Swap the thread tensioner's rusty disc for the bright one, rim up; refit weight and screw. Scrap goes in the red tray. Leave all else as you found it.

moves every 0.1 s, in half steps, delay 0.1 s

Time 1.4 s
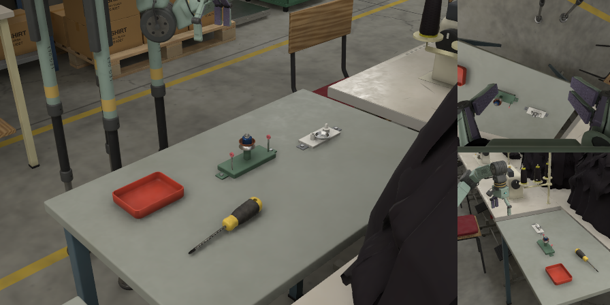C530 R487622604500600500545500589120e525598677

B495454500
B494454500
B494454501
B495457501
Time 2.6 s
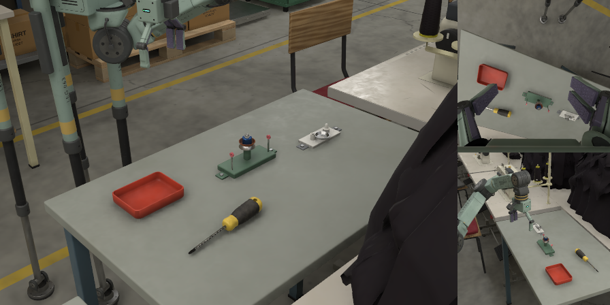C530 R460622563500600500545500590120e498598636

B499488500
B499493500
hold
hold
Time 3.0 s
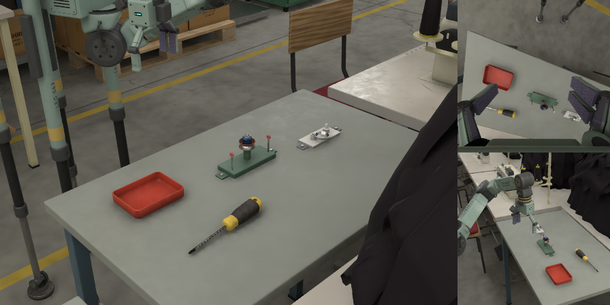C530 R457622558500600500545500590120e495598631

hold
hold
hold
hold
R504502496500490500500
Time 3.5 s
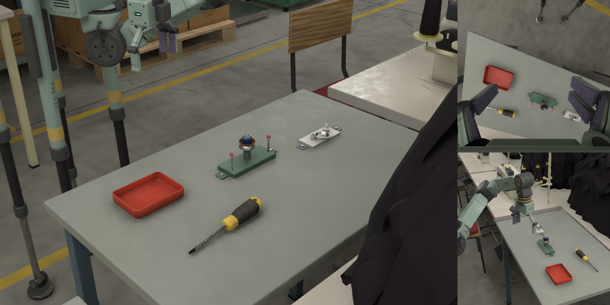C530 R457622558500600500545500590120e495598631

R509506490500478497495
R516514480498458496500
R524520471498440496490
R534526460500420494500
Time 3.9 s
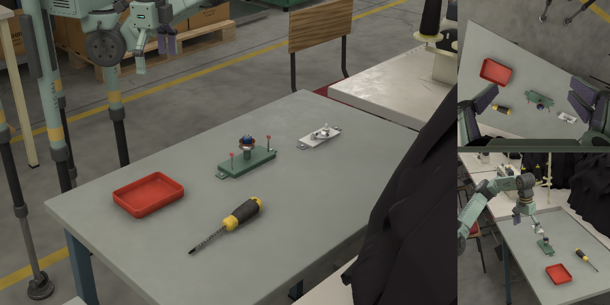C530 R459623556501600500530500595116e494596632

R541528453500406492494e489488474
R542532449501398490500e491498459
R545534449504394490491e497510448
R542532452504396490500e489500449
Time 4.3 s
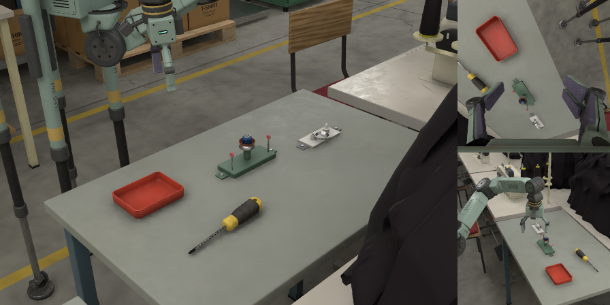C530 R467629547506600503467499594104e492593627

R540532450505396491492e487500450
R542534449507394493500e491514442
R540534450507398495492e492520441
R540534450507396495500e488518442
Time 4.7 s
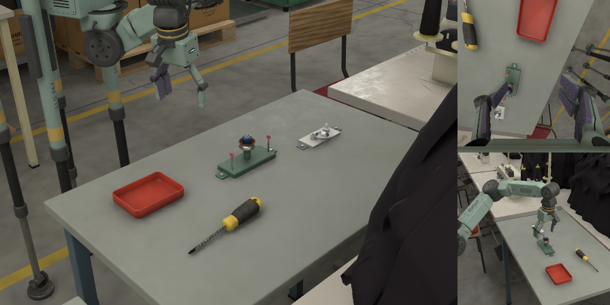C530 R475636537506599513412499547093e489594615

R540532450508394497491
R539532449508396500500
R540534447507394501492
R540534447507396504500
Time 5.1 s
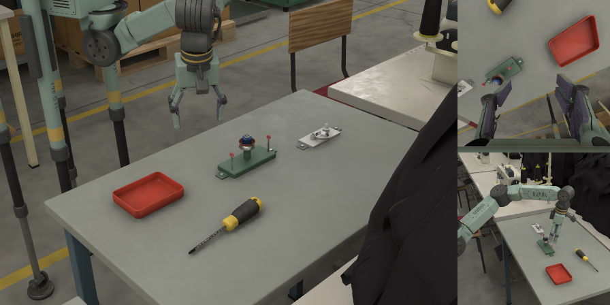C530 R484643526494598520403500474081e486598603

R540532447506394505492
R540534447505396507500
R540534447503394506491
R539534446502396507500
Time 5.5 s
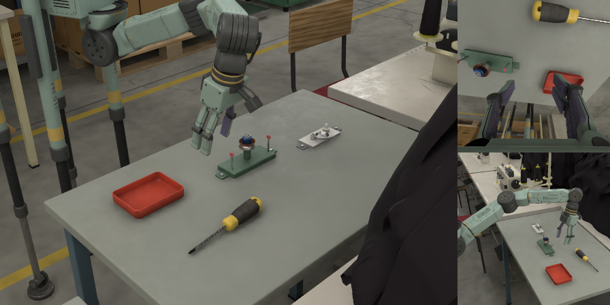C530 R492649516477596514447500415070e484605593

R540532445500396508492
R543532445498394509500
R540532447496400507494
R536526455495410506500
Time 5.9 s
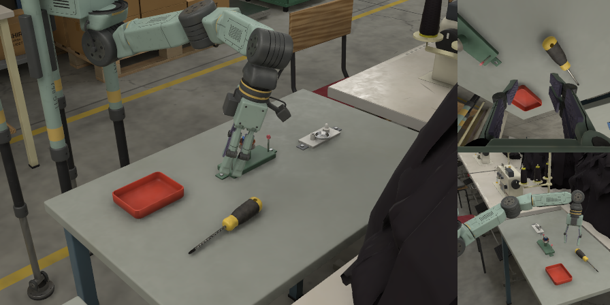C530 R501656505468595494519501402059e485612590

R531522461495424506500
R521516471496446504500
R512510481497468503500
R505504491497486500500
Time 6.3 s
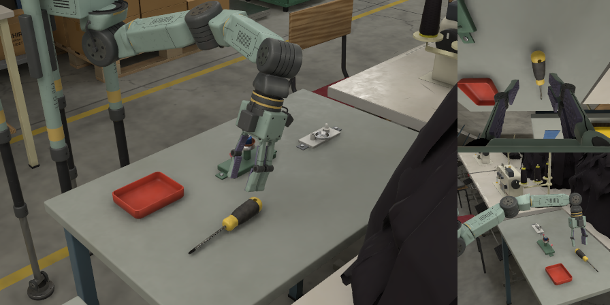C530 R507661497473593476567501426055e488613594

hold
hold
R500500500500500500500
hold
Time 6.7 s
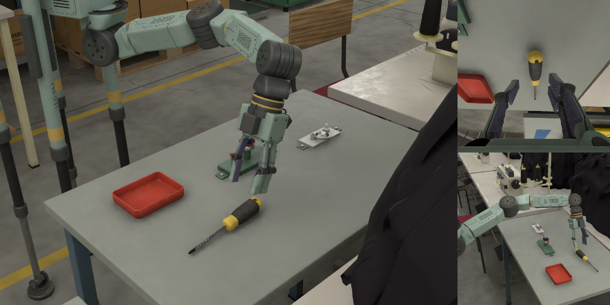C530 R508662495474593473572500430055e488613595

hold
R499508499500500500497
R499520499500498500493
R500540494
R501552493500498500500
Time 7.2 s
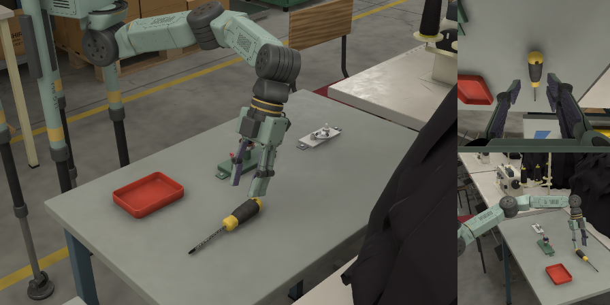C530 R508664495474593473572500431048e489614595

R498556493500498500500
R499548499
R500534500
R501520499
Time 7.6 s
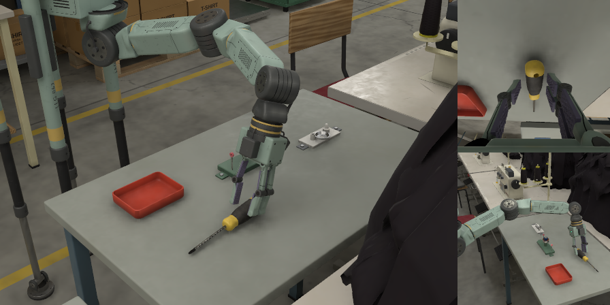C530 R508675494475593473573500432048e490618595

R500512500
hold
hold
R500498500500500500460
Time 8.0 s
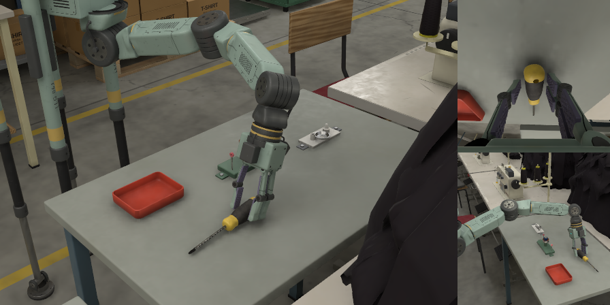C530 R508677494475593473573500432048e491620595

R500498500500500500460
R500500500500500500460
R500500500500500500460
hold
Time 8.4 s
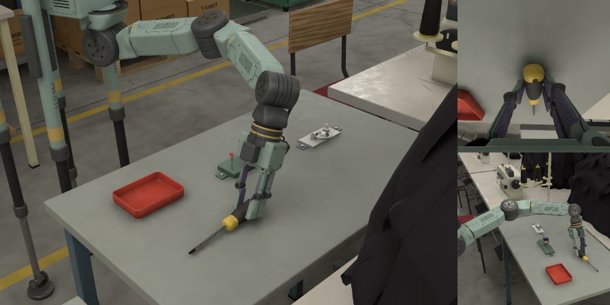C530 R508677494475593473573500432033e491619595

hold
hold
hold
hold
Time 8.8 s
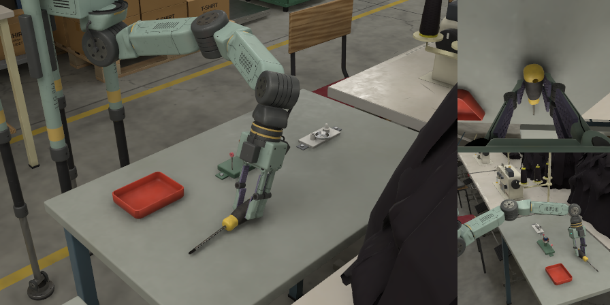C530 R508677494475593473573500432033e491619595

hold
R500490500
R500476500
R499450501
R499428504501502499500
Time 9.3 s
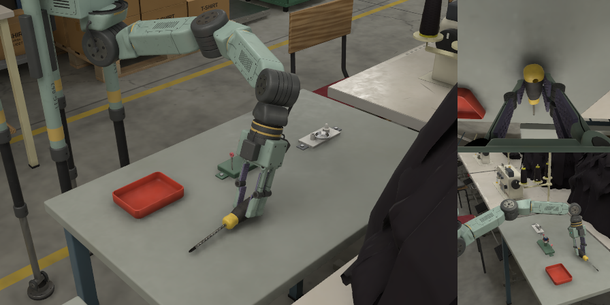C530 R508675494475593473573500432032e490619595

R501408514511512488500
R501404525520524475500
R501404537530534465500
R502404545532540459500
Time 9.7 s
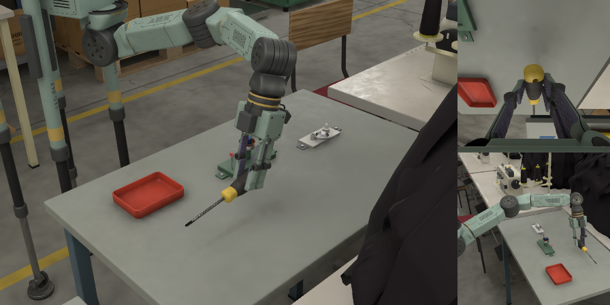C530 R508658497481596481567499426032e485610591

R501406550531544455500
R503410552526544451500
R503418552522546450500e489432544
R505424554518546451500e515456560
